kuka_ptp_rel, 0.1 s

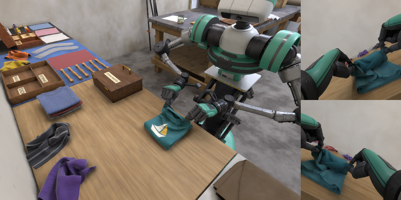R joints 44 55 -77 130 -44 -60 103, 487 -69 70, 72 25 -64, 65 4 76, 0, tips 14 44 121, 16 58 125, 7 45 63, -10 43 56, -22 42 51. L joints 25 50 -58 129 -47 -51 95, 490 67 71, 73 -27 -63, -64 5 -77, 0, tips 17 -43 122, 16 -57 125, 7 -45 63, -10 -43 56, -22 -42 51. Torso joints 224. Base. Camera 988 370 641, -51 -59 -63, -75 66 0

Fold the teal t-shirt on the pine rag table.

R: PTP_REL {A1 -0.55, A2 -0.03, A3 -0.33, A4 0.12, A5 -1.19, A6 -0.40, A7 -0.01}
L: PTP_REL {A1 -0.90, A2 0.15, A3 -0.14, A4 0.01, A5 -2.19, A6 -0.01, A7 1.09}
